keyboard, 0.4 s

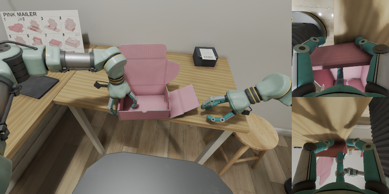R 260 489 360, -73 68 10, -45 -37 -81, 38, tips 0 -27 147, 23 13 147, -24 13 147. L -109 518 414, 1 100 0, -39 1 92, 84, tips 0 51 147, 44 -25 147, -42 -25 147. Base. Head 8 48. Camera 1340, 0 75 66, 100 0 0

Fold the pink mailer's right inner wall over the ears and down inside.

R> d1 f4 w56 q7 middle 0 0 -1 L> d5 f5 q6 middle -1 -1 0
